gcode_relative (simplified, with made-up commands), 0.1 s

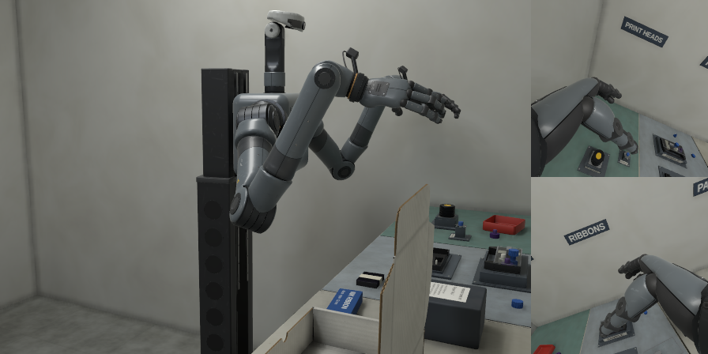R 489 -316 1187, 56 65 -51, 80 -58 14, 96, tips 17 -13 122, 29 106 123, 6 107 125, -18 107 121. L 532 279 1153, 32 -78 -53, -93 -37 -1, 91, tips 17 6 124, 29 -101 125, 6 -102 125, -13 -40 67. Base. Camera 542 -1565 1232, -31 94 -17, 95 32 0

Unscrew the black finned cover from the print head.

T2 G91 G1 X1.2 Y-0.5 Z-9.9 A3.2 B0.0 C-2.1 S88.0
T2 M100 (middle) 0.0 1.6 -0.6
